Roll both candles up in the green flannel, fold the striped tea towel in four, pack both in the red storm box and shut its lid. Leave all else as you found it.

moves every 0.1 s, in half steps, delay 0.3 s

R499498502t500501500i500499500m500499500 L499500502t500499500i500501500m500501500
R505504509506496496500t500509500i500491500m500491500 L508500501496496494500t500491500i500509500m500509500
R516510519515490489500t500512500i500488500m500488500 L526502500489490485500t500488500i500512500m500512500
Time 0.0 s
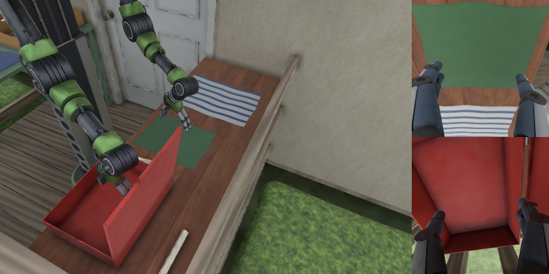C547 R432704375500600500585500448126t500425646i512574647m488574647e390618424 L472715475500600500415500552126t500575645i512426647m488426647e434629527

R530518540528486479500t500511500i500489500m500489500 L561500498477478472500t500489500i500511500m500511500
R541522559540482470500t500510499i500490499m500490499 L601498499465464458500t500489500i500511500m500511500
R550520580544484466500t500511500i500489500m500489500 L636484509456456459500t500489500i500511500m500511500
R555514595546490464500t500511500i500489500m500489500 L655470520454456469500t500489500i500511500m500511500
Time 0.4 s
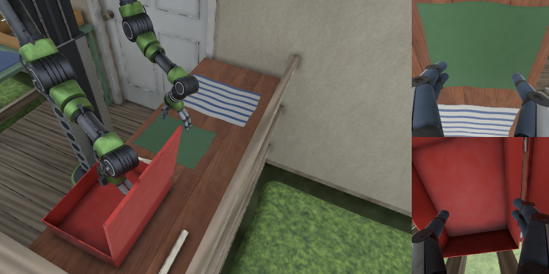C547 R434705378505600507587500451109t500436646i512562647m488562647e391617422 L476715475507600495413508548110t500564646i512437647m488437647e433630530

R556508604541496467500t500512500i500488500m500488500 L651460532458462481500t500489500i500511500m500511500
R557502606537500467500t500511500i500489500m500489500 L635456534467470491500t500489500i500511500m500511500
R556498610532502468500t500511500i500489500m500489500 L621456537470476499500t500489500i500511500m500511500
R557496611528504468500t500511500i500488500m500488500 L620452539471478503500t500489500i500511500m500511500
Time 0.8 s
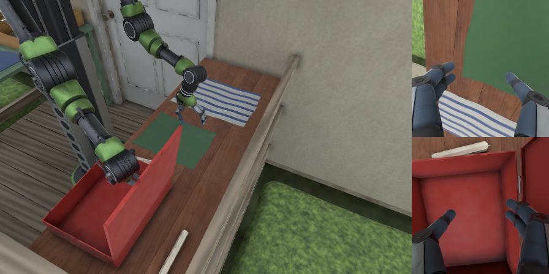C547 R442708390519594529590495457087t500447646i512551647m488551647e393614420 L496712476526594479408531525088t500553646i512448647m488448647e433632536

R556492619521506468500t500512500i500488500m500488500 L631448545468478505500t500489500i500512500m500512500
R556490630516508470500t500512500i500488500m500488500 L646440549465476506500t500488500i500512500m500512500
R555486644508512475500t500505499i500496499m500496499 L655434555465474508500t500496499i500503499m500503499
R550480657500516483500t500515496i500488497m500488497 L658432558463474507500t500485497i500511498m500511498
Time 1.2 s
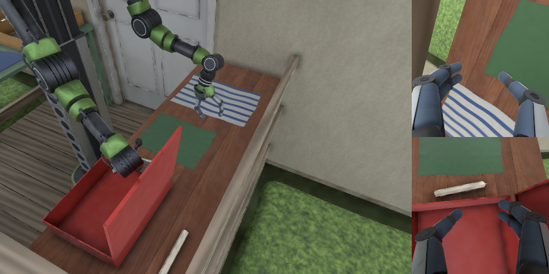C547 R452708408535583544588487454061t500460646i512538647m488538647e392618425 L517705481531589467406535506062t500540646i512461647m488461647e441630539

R538478650495516491500t500505499i500496499m500496499 L650434557466476504500t500496499i500503499m500503499
R525478632492516499500t500512497i500491498m500491498 L634440553470476499500t500487497i500510498m500510498
R517480621490516505500t500496502i500502502m500502502 L602452540477480498500t500502501i500499501m500499501
R513480619488516508500t500495502 L567466526t500504501i500499501m500499501
